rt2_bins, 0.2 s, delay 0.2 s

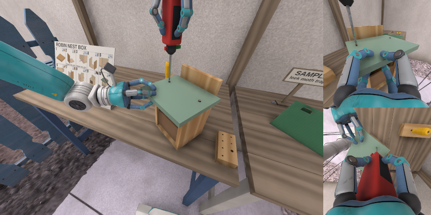R 503 63 1205, 0 2 -100, 63 -78 -1, 34, tips 0 -24 122, 22 0 122, 0 23 122, -26 0 122. L 426 103 1046, 27 -96 -1, -68 -20 70, 17, tips 0 18 122, 19 0 122, 0 -13 123, -13 0 122. Base. Head 12 42. Camera 159 18 1243, 73 16 -67, 21 -98 0

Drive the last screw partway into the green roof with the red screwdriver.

0 128 128 128 128 128 128 216 128 128 128 128 128 128 128 128 128 128 128 128 128 128 128 128 128 128 251 128 128 128 128 128 128 128 128 128 128 128 128 128 128 128 128 128
